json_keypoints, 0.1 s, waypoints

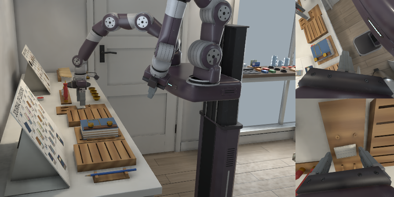R 474 -407 907, 0 3 -100, -7 100 3, 84. L 242 96 1072, 3 -52 -85, -77 54 -35, 0. Base. Camera 645 1284 1426, -30 -91 -28, -95 30 3
{"right": {"points": [473.8, -410.9, 1026.8, 477.8, -459.0, 905.4, 470.3, -355.6, 908.4]}, "left": {"points": [238.8, 158.9, 1174.5, 234.4, 101.4, 1068.8, 249.7, 90.7, 1075.9]}, "base": [0.0, 0.0, 0.000]}

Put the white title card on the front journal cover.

{"right": {"points": [473.5, -409.8, 1025.7, 477.4, -458.9, 904.4, 471.0, -354.7, 907.0]}, "left": {"points": [238.8, 159.5, 1174.3, 234.5, 101.9, 1068.7, 250.0, 91.1, 1075.9]}}
